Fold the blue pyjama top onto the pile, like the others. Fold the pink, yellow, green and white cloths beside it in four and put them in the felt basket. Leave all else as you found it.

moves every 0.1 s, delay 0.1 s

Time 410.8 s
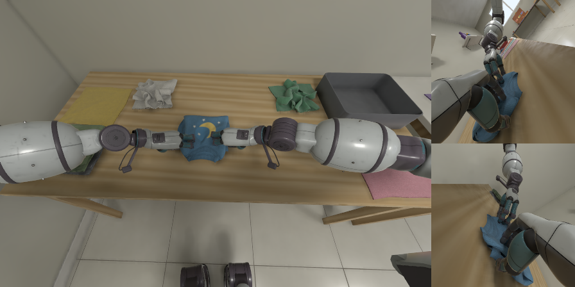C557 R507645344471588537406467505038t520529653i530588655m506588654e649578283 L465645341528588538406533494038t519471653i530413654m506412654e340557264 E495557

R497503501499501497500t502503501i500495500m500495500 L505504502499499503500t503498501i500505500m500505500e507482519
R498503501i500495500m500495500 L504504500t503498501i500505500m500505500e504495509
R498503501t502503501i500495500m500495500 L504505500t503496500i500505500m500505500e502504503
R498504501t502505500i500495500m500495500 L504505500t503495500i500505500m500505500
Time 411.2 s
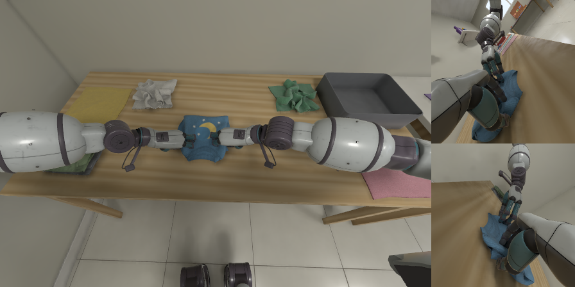C557 R506645344476590537404472507029t519532653i530582655m506582654e647580284 L466645342523590538404528492030t519469653i530419655m506418654e342549271 E495557

R498504501t502506500i500495500m500495500 L505505500t503495500i500505500m500505500
R499504501t502506500i500494500m500495500 L505505500t503496500i500505500m500505500
R498504501t502505500i500494500m500495500 L505505500t503496501i500505500m500505500
Rt502505500i500494500m500494500 L504505500i500505500m500505500
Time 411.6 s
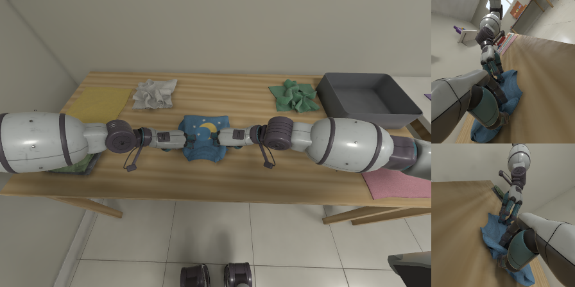C557 R505646344476590537404472507018t519537653i530576655m506576655e647580284 L467646342523590538404528492019t518464653i530424655m506424655e343550272 E495557

R498504500t502505500i500493500m500494500 L504505500t503496501i500506500m500505500
R498504500t502505500i500493499m500494499 L504506500t503494500i500506500m500506500
Rt503505500i500492499m500493499 L505506501t503493500i500507500m500506500
R499504501t503505500i500492499m500493499 L505506501t504493500i500507500m500506500
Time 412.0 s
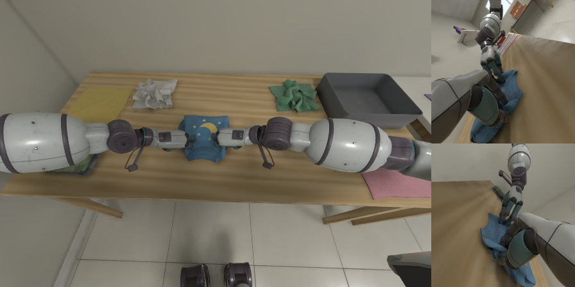C557 R505646344476590537404471507008t519542653i530570656m506571655e647581285 L468646342523590538404528492010t518460653i530430655m506430655e343551272 E495557

Rt503506500i500497499 Lt504494500i500508499m500506499
R499505501t502502500m500493499 Lt503493500i500507498m500507499
Rt503507498i499493498m501496498 L502506500t504493499i500507498m500503499
R500505501t504517494i499485495m501493496 Lt505482494i499513495m501507497
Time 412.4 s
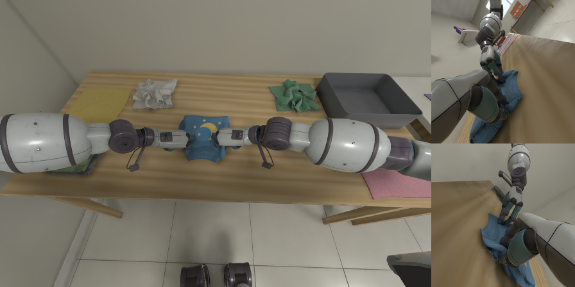C557 R504646344476590537404471507005t519542654i530569656m505567656e646581285 L469646343523590538404528492001t518457654i530436655m505435655e344552273 E495557

Rt505528490i499479492m501490494 Lt506470489i499518492m501510495
Rt506532488i499477490m501489494 Lt507467487i498521490m501512494
hold
Ri498478491 Li495519492
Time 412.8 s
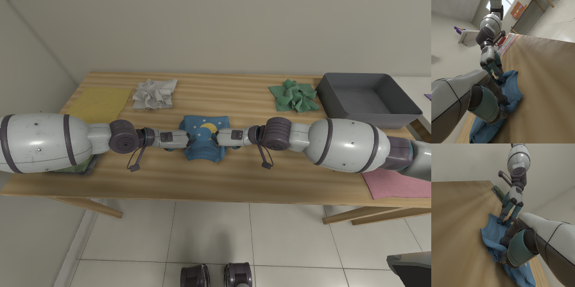C557 R504646344476590537404471507002t519544653i530566655m506567655e646582285 L470646343524589538405529492000t519454654i533439655m505437655e344552272 E495557

Lm502510495
hold
Rm500488494
hold
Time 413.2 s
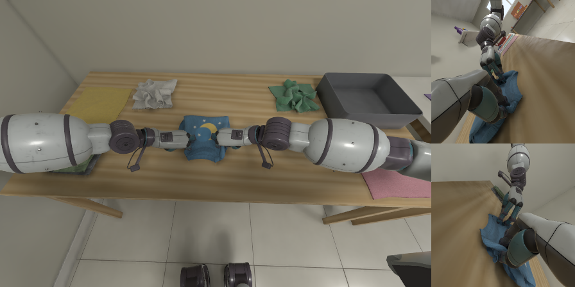C557 R504646344475590537405471507002t520543654i532565656m506567655e646582285 L470646343524589538405529492000t518454654i532440654m505438655e344552273 E495557

hold
R501502501 L500503500
R501499501 L500500500
R501494501 L500495501
R501490502 L500490502
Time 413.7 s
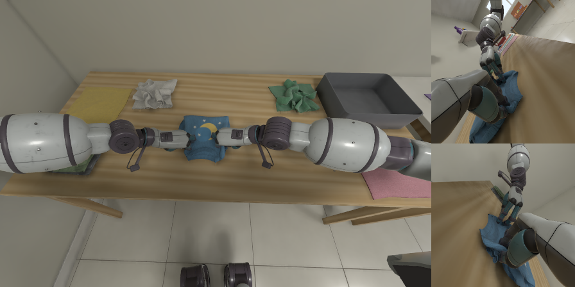C557 R504645344476590537405471507002t520543654i532565656m505567655e646581285 L470646342524590538405529492000t518454654i532440654m505438655e344552272 E495557

R500487502t505530489i496481492 L500486502t506471489i496517492m501509495
R500486502t504523493i497485494m501491496 L500486501t505477492i497513494m501507496
R500485502t503517495i499489496m501493497 L500486501t504484495i497509496m501505497
R500486501 L500486501
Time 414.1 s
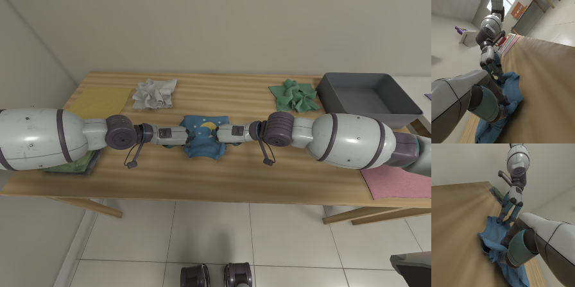C557 R504640345476590537404471507002t518543654i527565655m505566655e647579285 L470640343524590537405529492000t518454654i533439654m505438655e343550271 E495557

R500486501i499488496 L500486501
R500486501 L500486501
R500486502 L500486502
R500487502 L500487502e499491500
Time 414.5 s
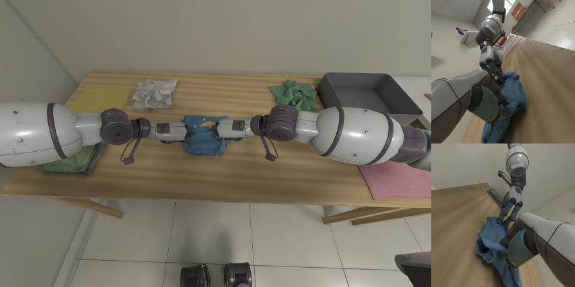C557 R504634345476590537404471507002t519543654i530565655m505567655e648576286 L470634343524590537405529492000t518454653i531438655m505437655e342547270 E495557

R500489502m501493497 L500489501
R500492501 L500492501
R500496500 L500496500
hold
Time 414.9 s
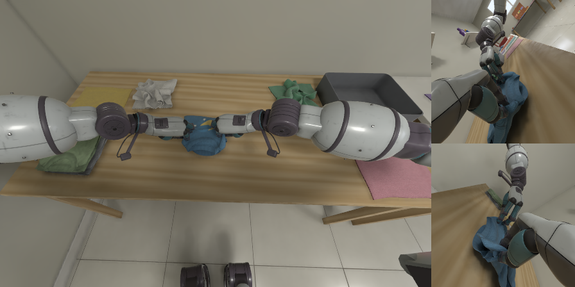C557 R504630346476590537404471507002t519543654i529564655m506566655e648574287 L469630344524590537405529492000t518454653i531438655m505437655e341544270 E495557

L500500500
hold
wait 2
R500495502 L500496502
R500490504499501501500 L500491505499499499500
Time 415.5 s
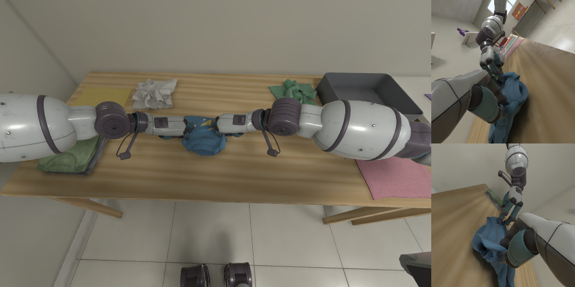C557 R504629346476590537404471507002t519543654i529564655m506566656e648574287 L469629344524590537405529492000t518454653i531438655m505437655e341544270 E495557

R500485507498501502500 L499485509498499498500
R500482509498501502500 L499482511498499498500
R500479511498501502500 L499480512498499498500
R500479510498501502500 L499479512498499498500
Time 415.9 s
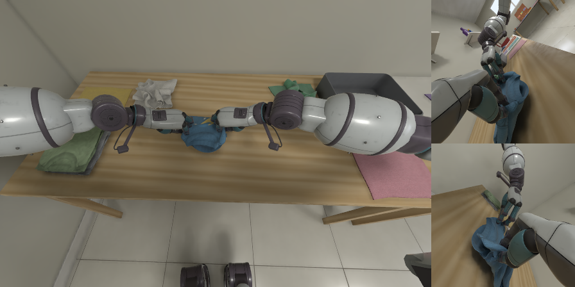C557 R504623349474590535405470509002t519543654i529564655m506566656e648571288 L469624347525590536405530490000t518454653i531438655m505437655e341543270 E495557

R501480511498501502500 L499479511498499498500e499494500
R501480511498502503500 L499479511498499497500e501496501
R500479512498502503500 L499480512498498497500
R500479512497502502500 L499480513498497497500
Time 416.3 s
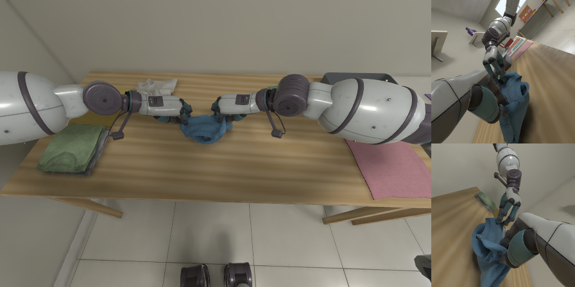C557 R504615353472590533406467512002t519543654i529564655m506566656e648568290 L469615352528590533406533488000t518454653i531438655m505437655e341541270 E495557

R499480512497502502500t504518495 L499481513497497498500
R499480513497503503500 L499480514496498497500
R500479514497503503500 L499479514497497497500
R500480513497503503500i500488496 L499479512497497497500
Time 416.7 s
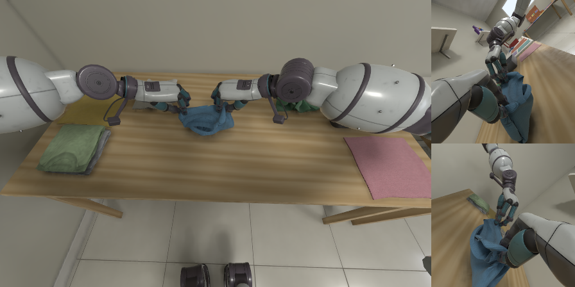C557 R504606359470591530408464516002t519542654i529564655m506566656e647565293 L469606358530590530408536483000t518454653i531438655m505437655e342540271 E495557

R500480511497503503500 L499479510497497497500e501492502
R499480509496503503500 L498481509496497497500e501492502
R497479507496503503500 L496480508496497497500e499494499
R493481505496503504500e496495508 L492481505496497497500e497497495
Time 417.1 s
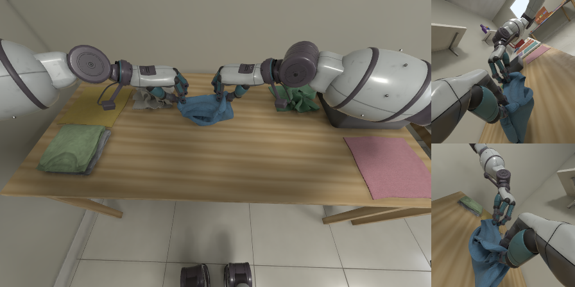C557 R503598364467591526411461522002t519542654i530563655m506566655e646563295 L468598363533591527411539477000t518454653i531438655m505437655e342538272 E495557

R489480504497503504500 L488480504497497496500e496498492
R486480503497503504500 L485480503497497496500
R487484502497503503500 L486485502497497497500
R490489501498502502500 L489489501497498498500
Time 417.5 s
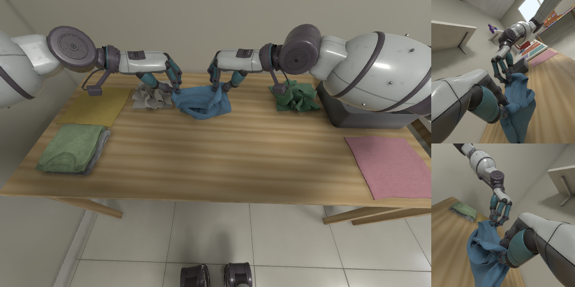C557 R499588365463590523414458528002t519542654i530563655m506566655e644561298 L464588364536590524414542471000t518454653i531438655m505437655e340536268 E495557

R495495500
L499498500
R501500500
hold
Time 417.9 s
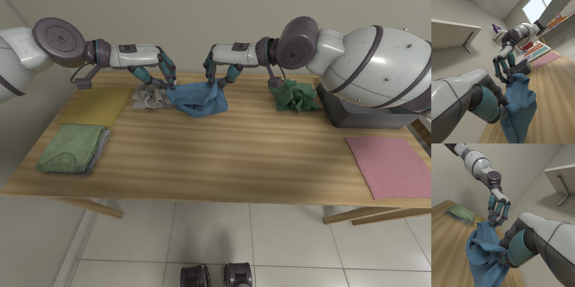C557 R496586365462590522415457531002t519542654i530563655m506566655e642561300 L461586364537590522416543468000t518454653i531438655m505437655e339536266 E495557

hold
hold
hold
hold
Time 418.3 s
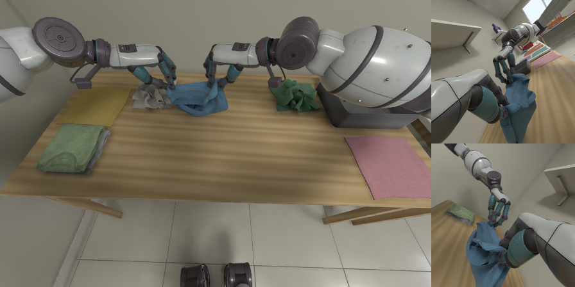C557 R496586365462590522415457531002t519542654i531563655m506566655e642561300 L461585364537590522416543468000t518454653i531438655m505437655e339536266 E495557

hold
R500500500499500500500
hold
hold
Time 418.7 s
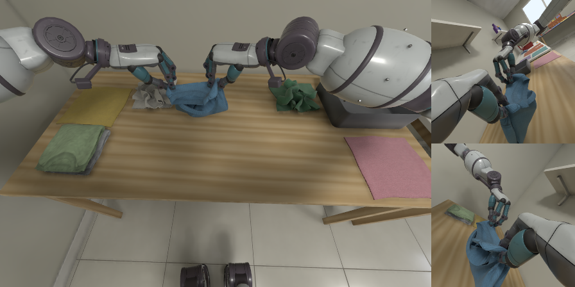C557 R496586365462590521415457531002t519542654i531563655m506566655e642561300 L461585364537590522415543468000t518454653i531438655m505437655e339536266 E495557

hold
hold
hold
hold
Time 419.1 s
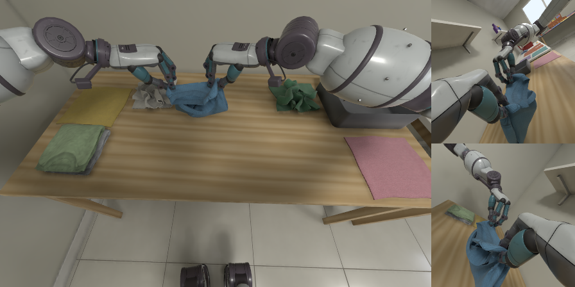C557 R496586365462590521415457531002t519542654i530563655m506566655e642561301 L461585364537590522415543468000t518454653i531438655m505437655e339536266 E495557

hold
hold
hold
R493499501 L493500501
R485498502 L484499502
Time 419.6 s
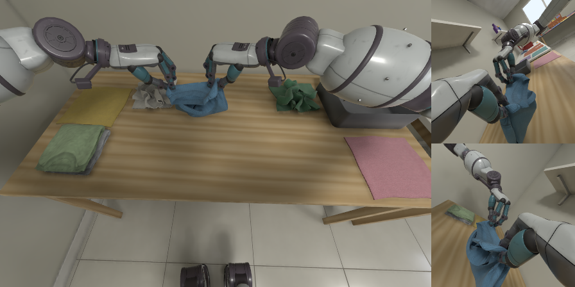C557 R496586365462590521415457531002t519542654i530563655m506566655e642561301 L461585364537590522415543468000t518454653i531438655m505437655e339536266 E495557

R474498503 L474499503
R468498504 L468498504e494503485
R465498504 L465498504e494502484
R465498504t504520494i499489496m500492497 L466498504e494503484
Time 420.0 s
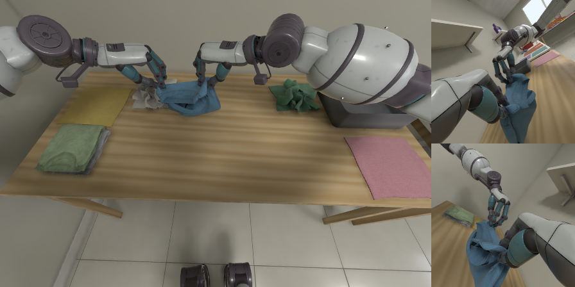C557 R487585366462590521415457531002t519542654i530563655m506566655e635563308 L451585365537590522416543468000t518454653i531438655m505437655e337538261 E495557

R466499503t504523493i498487495m500491496 L466499504e494502485
R466498504t505526492i498485494 L466499504
R466498504t505525492e471505520 L466499504
R466498504t505521494i500488495m501493496e471503518 L466499504
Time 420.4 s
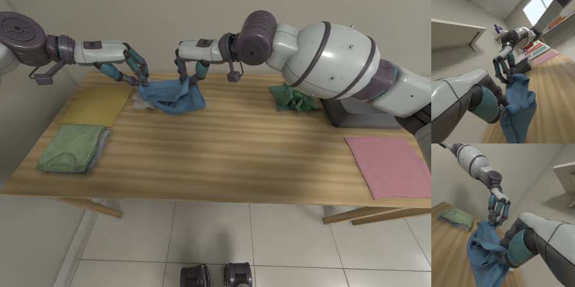C557 R472585368463590521415458531002t518542654i529563655m505566656e622567317 L437585367537590522416543468000t518454653i531438655m505437655e334539254 E495557

R466500503t505523493i500486495m502491496e470505517 L466499503
R466501503t505526491i500483493m502491495e469507517 L465501503
R466500504t505529490i499481492m501490495e469506516 L466500504
R466500504t506531488i499480491m501488494e468505515 L466499504
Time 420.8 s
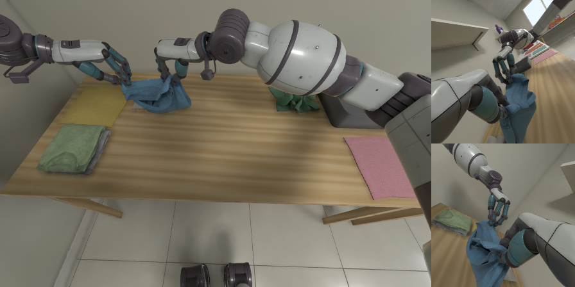C557 R457585370463590521415458531002t519543654i530564655m506566656e609569325 L422585368537590522416543468000t518454653i531438655m505437655e333540249 E495557

R466499504t505529490i498482492m501489494e468504514 L466499504500500500500
R466500504t506531488i500480491m501488494e468504513 L466500504
R465499504t507534488i503478491e468503512 L466500504
R466499503t506534487 L466500504
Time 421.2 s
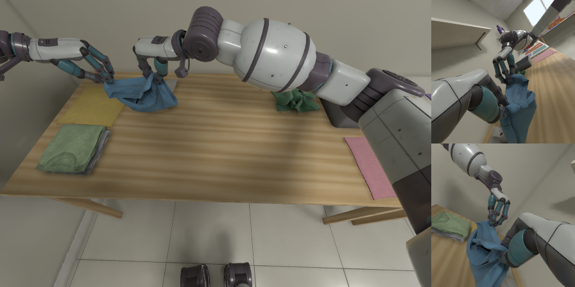C557 R443585371463590521415458531002t518543654i529564655m506566656e595570331 L407584370538590522416543468000t518454653i531438655m505437655e332540246 E495557

R466499503 L466500504
R467500504m502488494 L467500504
R473500503t505531488i496481491 L472500503
R481500502t505534487i496479491 L480500502
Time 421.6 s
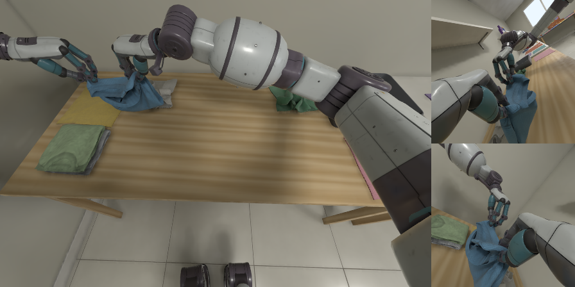C557 R428585373463590521415458531000t519543654i532563655m505565656e581571335 L393585372538590522416543468000t518454653i531438655m505437655e332540245 E495557

R491500501t505531488i496481491 L491500501
Rt504524492i497485494m501491496
Rt503519494i497490496m501493496 L501499500
Rm500493497
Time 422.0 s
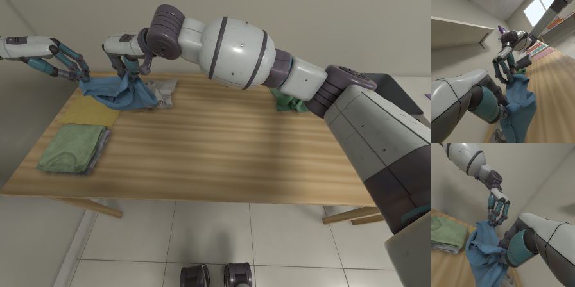C557 R423585374463590521415457531000t519542654i533561654m506565656e576571336 L388585372538590522416543468000t518454653i531438655m505437655e332541245 E495557

hold
hold
hold
hold
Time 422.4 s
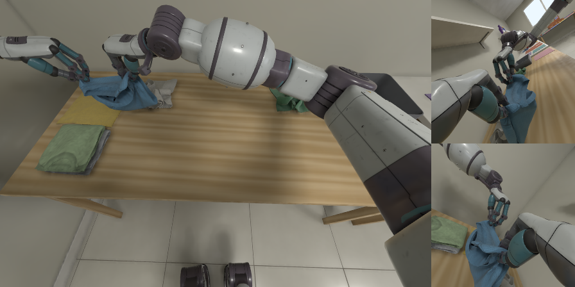C557 R423585374462590521415457531001t518541654i529561654m505564656e576571336 L388585372538590522416543468000t518454653i531438655m505437655e332541245 E495557

hold
hold
hold
hold
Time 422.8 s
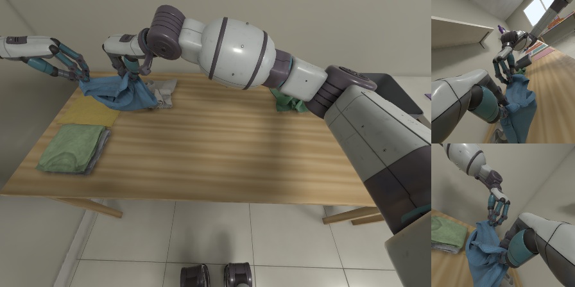C557 R423585374462590521415457531001t518541654i529561654m505564656e576571336 L387585372538590522416543468000t518454653i531438655m505437655e332541245 E495557

hold
hold
hold
hold
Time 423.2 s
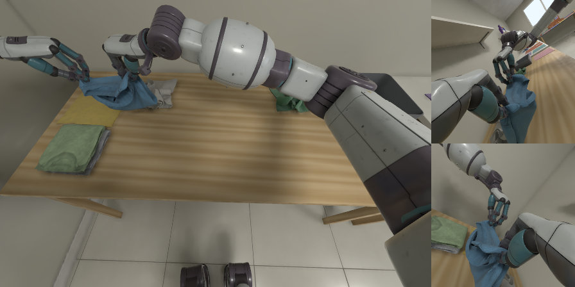C557 R423585373462590521415457531001t518541654i529561654m505564656e576571336 L388585372538590522416543468000t518454653i531438655m505437655e332541245 E495557

hold
hold
hold
hold
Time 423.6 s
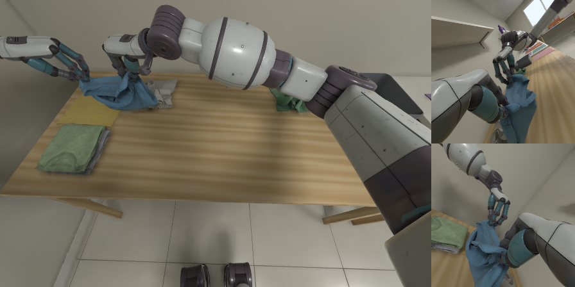C557 R423585373462590521415457531001t518541654i529561654m505564656e576571336 L388585372538590522416543468000t518454653i531438655m505437655e332541245 E495557

hold
hold
hold
hold
hold
